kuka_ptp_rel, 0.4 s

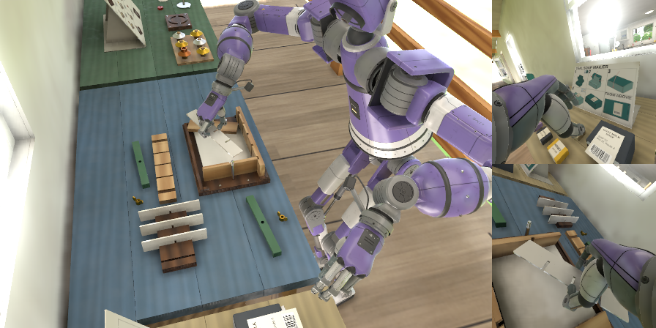R joints 95 63 -86 125 50 -56 46, 461 -158 74, 0 0 -100, 90 43 0, 22, tips 17 21 107, 17 72 107, 6 44 65, -10 42 58. L joints 121 108 -99 120 34 -47 89, 458 528 226, 56 0 -83, -58 -71 -39, 40, tips 15 -19 125, 23 -74 125, 6 -74 125, -10 -40 66. Torso joints 455. Base. Camera 749 875 946, -26 -68 -69, -93 37 0

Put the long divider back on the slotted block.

R: PTP_REL {A1 3.25, A2 0.80, A3 2.51, A4 1.38, A5 5.34, A6 -3.23, A7 -1.75}
R: GRIP(7.5)
